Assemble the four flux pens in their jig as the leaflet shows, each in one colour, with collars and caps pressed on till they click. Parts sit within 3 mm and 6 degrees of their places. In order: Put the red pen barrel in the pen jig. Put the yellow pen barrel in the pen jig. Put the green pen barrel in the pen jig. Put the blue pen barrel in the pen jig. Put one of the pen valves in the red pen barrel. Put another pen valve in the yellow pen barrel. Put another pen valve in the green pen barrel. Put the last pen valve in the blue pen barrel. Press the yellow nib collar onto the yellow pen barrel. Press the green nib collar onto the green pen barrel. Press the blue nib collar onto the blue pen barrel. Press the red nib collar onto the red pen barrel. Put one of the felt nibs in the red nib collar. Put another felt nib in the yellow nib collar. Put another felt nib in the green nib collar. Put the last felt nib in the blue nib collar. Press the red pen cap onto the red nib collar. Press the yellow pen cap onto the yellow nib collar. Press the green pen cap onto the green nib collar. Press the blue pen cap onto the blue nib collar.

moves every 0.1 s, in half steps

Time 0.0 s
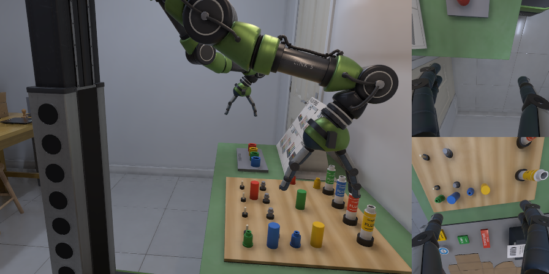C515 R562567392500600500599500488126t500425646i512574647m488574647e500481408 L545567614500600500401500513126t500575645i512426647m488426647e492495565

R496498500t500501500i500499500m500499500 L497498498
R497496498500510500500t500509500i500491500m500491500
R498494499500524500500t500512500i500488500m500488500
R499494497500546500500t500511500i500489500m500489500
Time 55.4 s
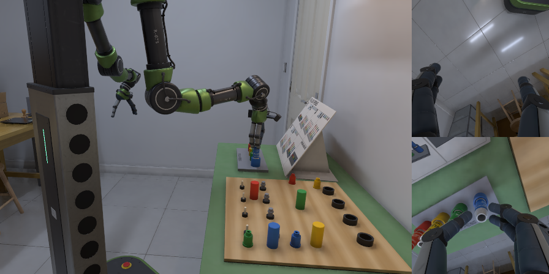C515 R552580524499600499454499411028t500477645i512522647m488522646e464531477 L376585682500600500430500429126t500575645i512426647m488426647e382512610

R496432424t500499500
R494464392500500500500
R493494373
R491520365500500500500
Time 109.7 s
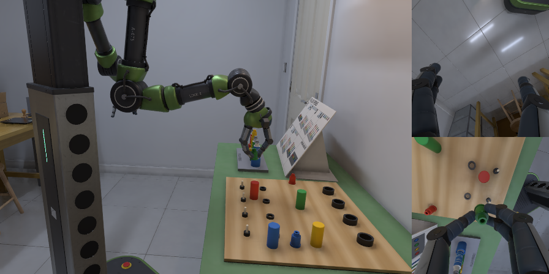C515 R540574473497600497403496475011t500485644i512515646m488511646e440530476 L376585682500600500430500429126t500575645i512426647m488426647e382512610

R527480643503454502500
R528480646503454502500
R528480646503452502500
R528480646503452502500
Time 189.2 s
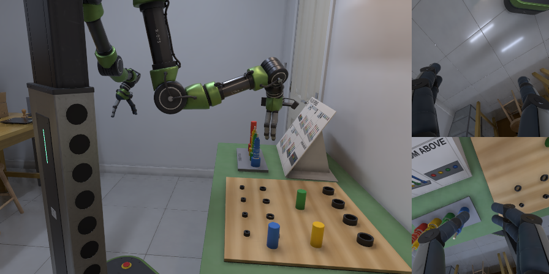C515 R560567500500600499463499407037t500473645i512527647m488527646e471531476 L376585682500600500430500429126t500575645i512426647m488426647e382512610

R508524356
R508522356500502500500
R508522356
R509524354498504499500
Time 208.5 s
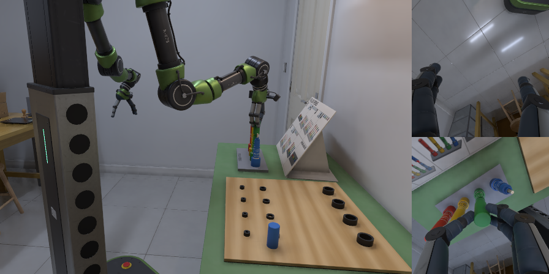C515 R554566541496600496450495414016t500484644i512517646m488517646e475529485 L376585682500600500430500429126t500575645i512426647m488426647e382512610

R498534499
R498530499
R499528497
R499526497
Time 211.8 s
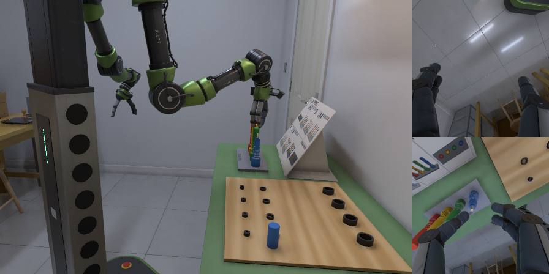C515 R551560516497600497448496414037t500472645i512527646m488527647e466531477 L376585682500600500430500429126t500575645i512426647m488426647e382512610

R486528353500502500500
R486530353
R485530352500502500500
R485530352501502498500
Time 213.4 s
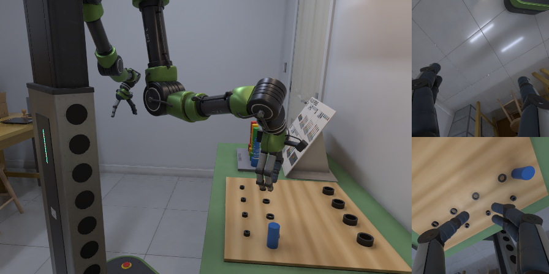C515 R543579421499600500444500417037t500472645i512527646m488527647e469530463 L376585682500600500430500429126t500575645i512426647m488426647e382512610

R485532359500502500500
R486534369500502500500
R490532399
R492528430498502499500
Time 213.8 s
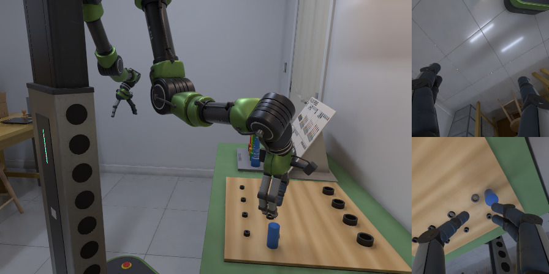C515 R541585400500600501443500418037t500472645i512527646m488527647e476527451 L376585682500600500430500429126t500575645i512426647m488426647e382512610

R494518462
hold
hold
R499500497
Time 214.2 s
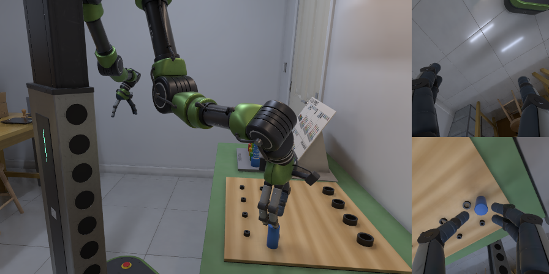C515 R540587395500600500443500418037t500472645i512527646m488527647e477526448 L376585682500600500430500429126t500575645i512426647m488426647e382512610

hold
hold
R498520499t500504500i500496500m500495500
R499540502
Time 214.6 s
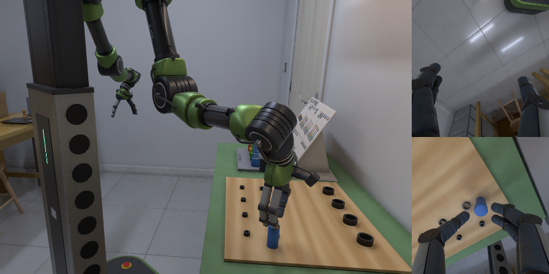C515 R540589395500600500442500418034t500474645i512525646m488525647e477526448 L376585682500600500429500429126t500575645i512426647m488426647e382512610

R499548502i500496500m500495500
R499544502t500504500i500496500m500495500
R498528499i500496500m500495500
Rt500504500i500496500m500495500
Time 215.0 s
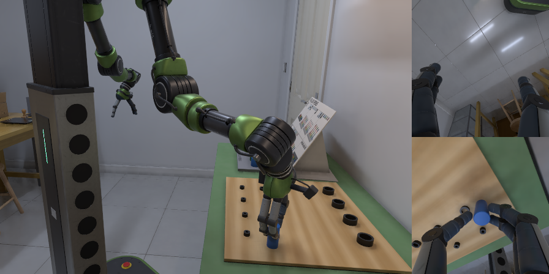C515 R540595395500600500443500418024t500478645i512520646m488519647e478525447 L376585682500600500430500429126t500575645i512426647m488426647e382512610

Rt500504500i500496500m500495500
Ri500496500m500495500
Rt500499501i500496501m500500499
Rt500503499i500498499m500497499
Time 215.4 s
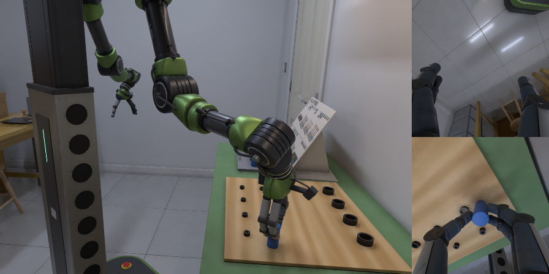C515 R540596395500600500443500418021t500479646i512517647m488517647e478525447 L376585682500600500430500429126t500575645i512426647m488426647e382512610

Rt500513495i500492497m500490496
R498502499t500521491i500487494m500484494
R497502501t500515494i500489496m500488496
Ri500488496m500487496
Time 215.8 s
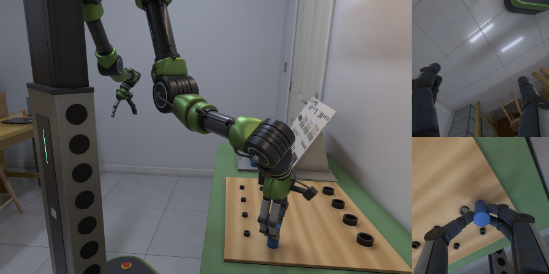C515 R540596395500600500443500418017t500483644i512517646m488516646e478525447 L376585682500600500430500429126t500575645i512426647m488426647e382512610

hold
Rm500487495
hold
hold
R499482506
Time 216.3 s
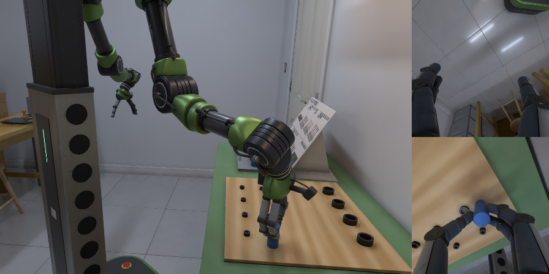C515 R540596395500600500443500418017t500482644i512517646m488516646e478525447 L376585682500600500430500429126t500575645i512426647m488426647e382512610

R500462516
R503444550
R507438587
R509442619t500515495i500487495m500486495
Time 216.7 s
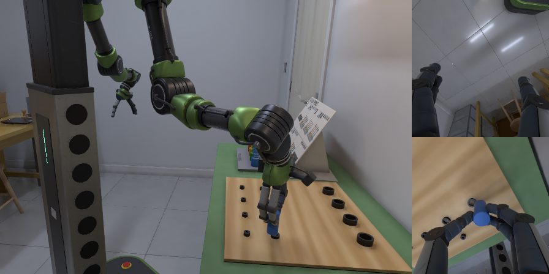C515 R541589402500600500443500418017t500482644i512517646m488516646e475528453 L376585682500600500430500429126t500575645i512426647m488426647e382512610

R510446633t500517493i500485494m500485494
R511452641500500500500t500519492i500483493m500483493
R510456642t500520491m500482493
R510458642499500502500i500483493
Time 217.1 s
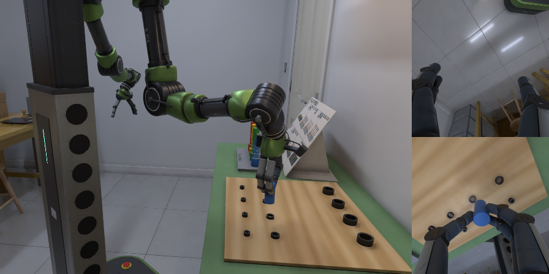C515 R543580424500600499443499418016t500483644i512517646m488515646e467531466 L376585682500600500430500429126t500575645i512426647m488426647e382512610

R511460641
R512460642
R512460642
R511458643
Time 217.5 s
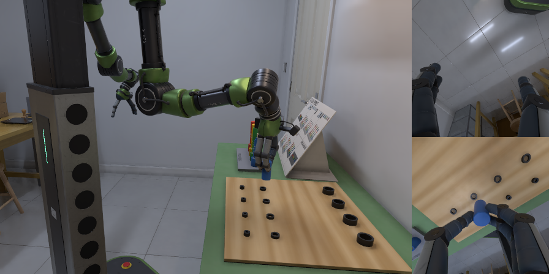C515 R545574448499600497443497418016t500483644i512517646m488515646e460532473 L376585682500600500430500429126t500575645i512426647m488426647e382512610

R511458643
R512458642500500500500
R512460642
R512460642
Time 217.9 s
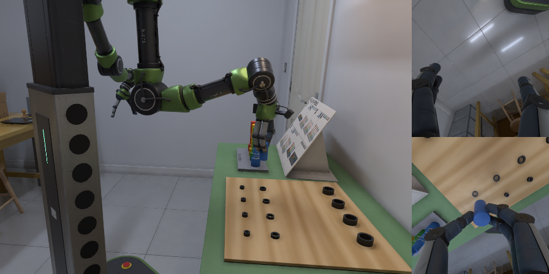C515 R547567471498600497443496418016t500483644i512517646m488515646e456532475 L376585682500600500430500429126t500575645i512426647m488426647e382512610

R512460642
R512458642
R514458643
R513462644500500500500
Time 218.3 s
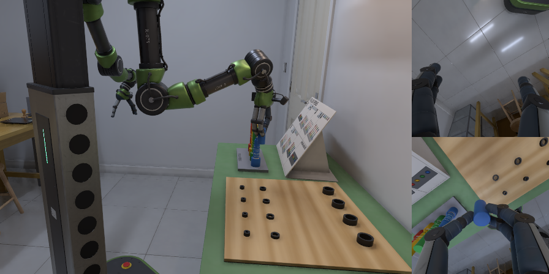C515 R549560495498600496443496418016t500483644i512517646m488515646e459532474 L376585682500600500429500429126t500575645i512426647m488426647e382512610

R512466642
R511478636
R510490626
R507508595
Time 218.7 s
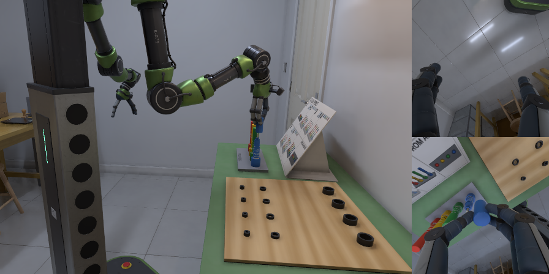C515 R551556517498600495443495418016t500483644i512517646m488515646e466531478 L376585682500600500429500429126t500575645i512426647m488426647e382512610

R503518558502500501500t500517493i500484493m500484493
R503518527t500519492i500482493m500482492
Rt500514495i500487495m500486495
Rt500513495i500488495m500487495
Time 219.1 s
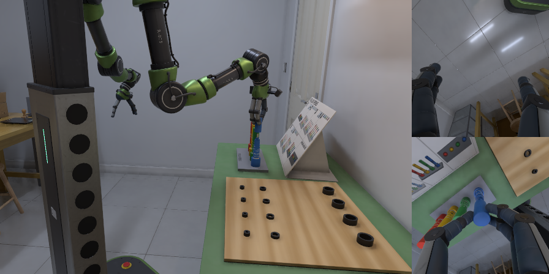C515 R552559525498600496443495418016t500483644i512517646m488515646e468531480 L376585682500600500430500429126t500575645i512426647m488426647e382512610

hold
Rt500513495
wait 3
R499498495
hold
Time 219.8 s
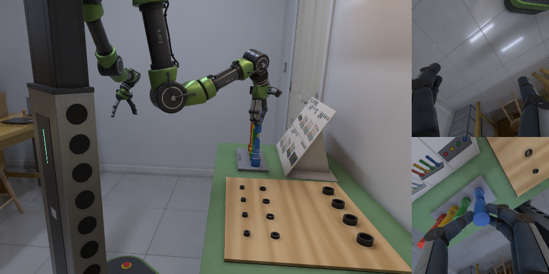C515 R552559525498600496443496418017t500482644i512517646m488515646e468531480 L376585682500600500430500429126t500575645i512426647m488426647e382512610

hold
hold
hold
R500508496504500500500
R499518495506500501500
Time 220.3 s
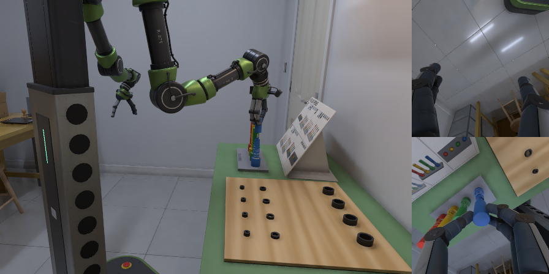C515 R552559525498600497443496418017t500482644i512517646m488515646e468531479 L376585682500600500430500429126t500575645i512426647m488426647e382512610

R499532495
R499540495
R499542497503500499500
R499538497
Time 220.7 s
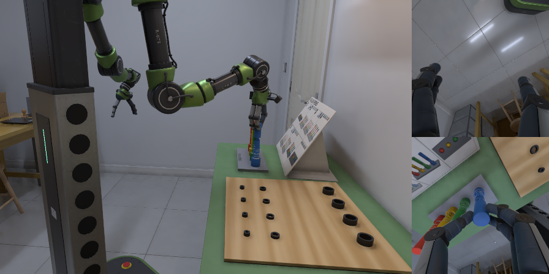C515 R552565525497600499443497418017t500482644i512517646m488515646e466531478 L376585682500600500430500429126t500575645i512426647m488426647e382512610

R499534497
R499532497
R499528497
R499526497
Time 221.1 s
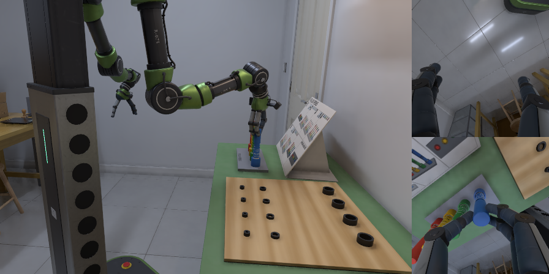C515 R552571525497600499443498418017t500482644i512517646m488515646e465531478 L376585682500600500430500429126t500575645i512426647m488426647e382512610

R499522497
R499520497
R499516497t500514495i500487496
R499512497t500517494i500486495m500485494
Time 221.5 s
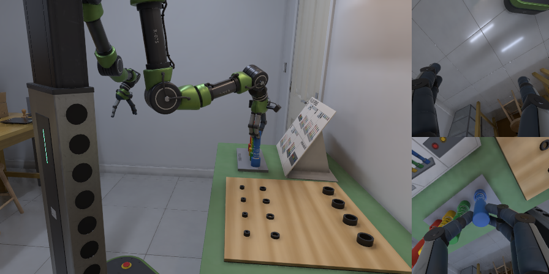C515 R552573525498600500442498418017t500482644i512516645m488515646e464531478 L376585682500600500430500429126t500575645i512426647m488426647e382512610

R499500497t500519492i500484494m500484493
R500490496t500520492m500483493
R500488496
hold
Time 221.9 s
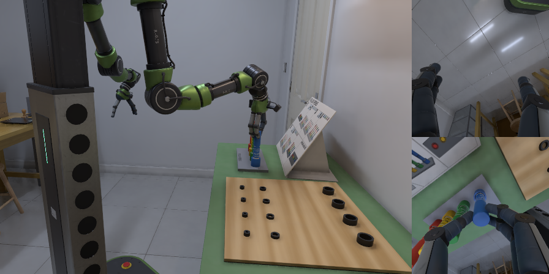C515 R552572525498600499443498418016t500482644i512516646m488515646e465531478 L376585682500600500429500429126t500575645i512426647m488426647e382512610

Rt500514495i500487496m500487495
Rt500513496i500488496m500488496
Rt500513495
Rm500488495
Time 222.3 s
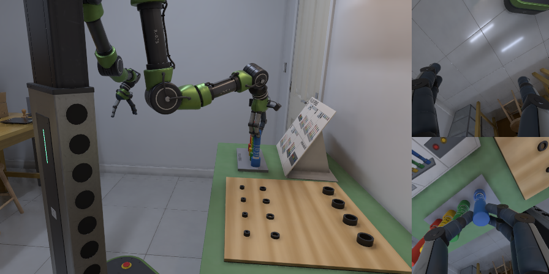C515 R551571525498600499443498418017t500482645i512517646m488515646e465531478 L376585682500600500430500429126t500575645i512426647m488426647e382512610

hold
R501502498t500507498i500494498m500494498
R499504497t500500501i500499500m500500501
R499504497t500498500i500501500m500501500
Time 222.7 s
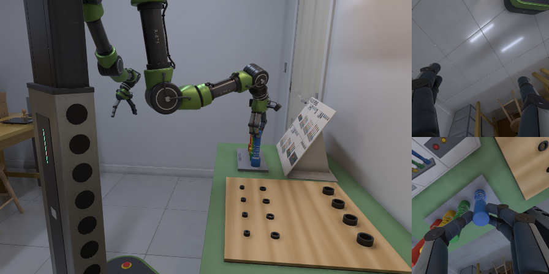C515 R552572525498600499443498418019t500480645i512517646m488516647e465531478 L376585682500600500430500429126t500575645i512426647m488426647e382512610

Rt500497500i500503500m500503500
R499502497t500497499i500504499m500504499
Rt500492500i500509500m500511500
R499496497m500510500
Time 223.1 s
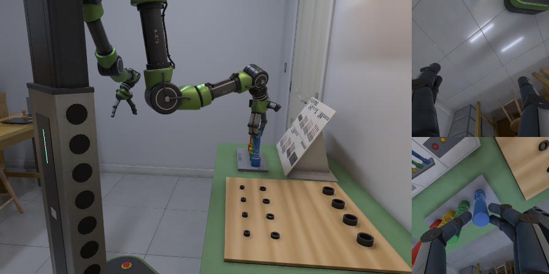C515 R552572525498600499443498418031t500475645i512523646m488523647e464531478 L376585682500600500430500429126t500575645i512426647m488426647e382512610

R499488497
R497464498
R491432495i500502500
R474406485
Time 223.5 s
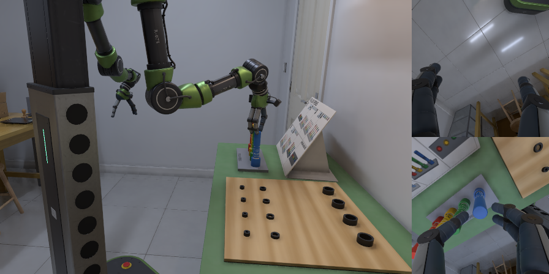C515 R551565524498600499443498418039t500471645i512527646m488528647e465531478 L376585682500600500430500429126t500575645i512426647m488426647e382512610

R452394472
R427402458
R411416450
R411442450
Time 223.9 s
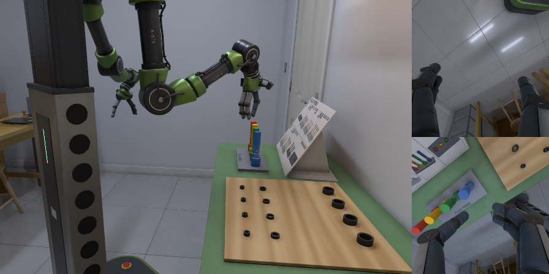C515 R540550518498600500442499418040t500471645i512528646m488528647e460532476 L376585682500600500430500429126t500575645i512426647m488426647e382512610

R426468459
R451488473
R474498485
hold
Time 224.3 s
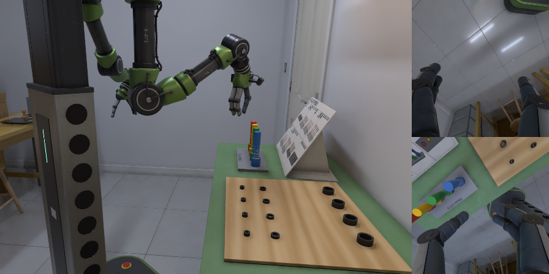C515 R532547514498600499443498418040t500471645i512528646m488528647e452532473 L376585682500600500430500429126t500575645i512426647m488426647e382512610

hold
hold
hold
hold
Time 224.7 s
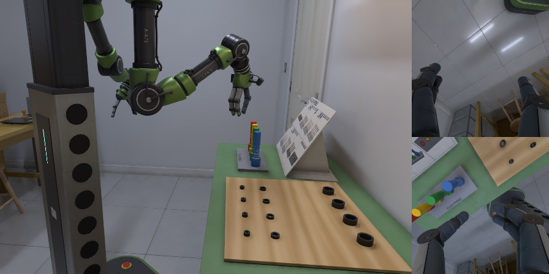C515 R532548514498600499443498418040t500471645i512528646m488528647e452532472 L376585682500600500429500429126t500575645i512426647m488426647e382512610

hold
hold
hold
hold
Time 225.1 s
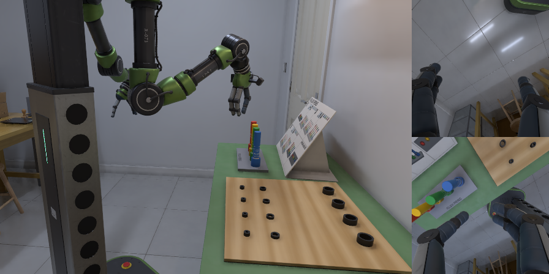C515 R532548514498600499443498418040t500471645i512528646m488528647e452532472 L376585682500600500430500429126t500575645i512426647m488426647e382512610

done
